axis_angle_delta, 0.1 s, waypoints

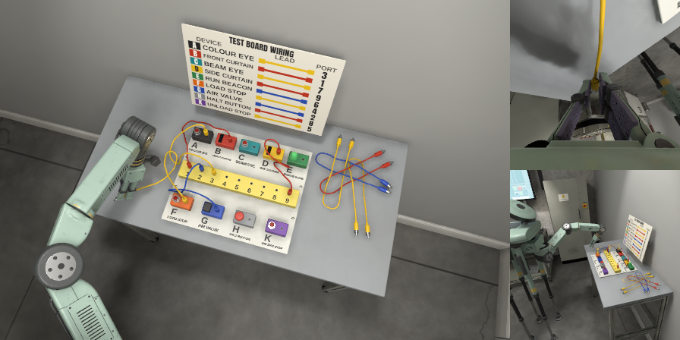R 651 335 926, -52 18 -83, -58 -80 18, 13. Base. Camera 520 -164 2020, 31 15 -94, 42 -91 -1

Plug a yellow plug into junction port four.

position: 0.8 -1.1 2.3; rotation: 0.75 -0.45 0.50 7.2; gripper: 0.9
base: 0.0 0.0 0.0
